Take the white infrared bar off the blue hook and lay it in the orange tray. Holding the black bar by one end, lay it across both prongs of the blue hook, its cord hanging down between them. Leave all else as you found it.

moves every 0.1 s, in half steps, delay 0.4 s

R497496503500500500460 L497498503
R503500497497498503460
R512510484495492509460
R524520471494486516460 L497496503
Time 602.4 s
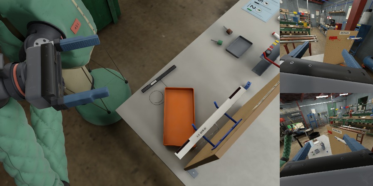C566 R475576301597507524524497403110e405685238 L579598410535507407407510465110e518694524

R533526457491484522460
R539532449487480526477
R540534447486478528500
R540532447487480526500
R540532447487480526500
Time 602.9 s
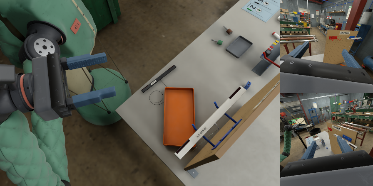C566 R480580296594516531532496405058e405686239 L579598410535507407407510465110e518694524

R541534449486480528500e487462491
R543536450486480528500
R542534451487480526500
R540534453487480526500
R541532458490484520500
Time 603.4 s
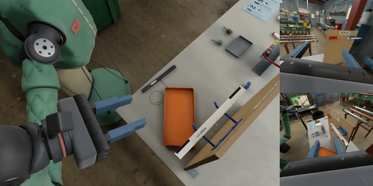C566 R491590280578543544551495414045e400680237 L579598410535507407407510465110e518694524

R541530467492488515500e530482503
R537528477495494509500e520486502
R526518489e514498502
R515508498e516508504
R504500501
